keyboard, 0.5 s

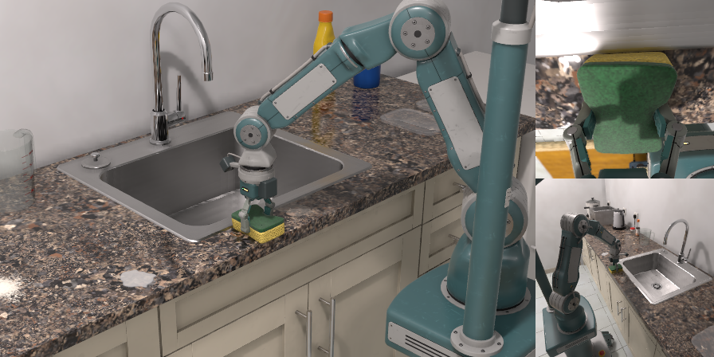R -24 807 1559, 0 100 -1, 73 0 68, 49. Base. Camera 1734, 0 41 91, 100 0 0

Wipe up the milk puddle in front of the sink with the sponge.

> a1 s1 x2 B 9 135 -0.1
